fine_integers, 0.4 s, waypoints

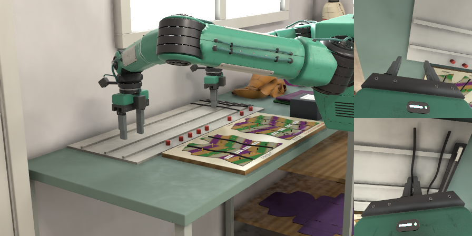R 700 -305 26, -1 0 -100, 18 -98 0, 4. L 623 351 89, 0 1 -100, -9 -100 -1, 62. Base. Camera -311 1580 532, 52 -82 -25, -85 -53 -2
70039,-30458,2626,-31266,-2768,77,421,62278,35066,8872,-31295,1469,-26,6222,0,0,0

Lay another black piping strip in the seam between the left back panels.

68820,-29555,4632,-31265,-2770,56,20,62273,35062,8873,-31298,1469,-26,6222,-6,-14,0
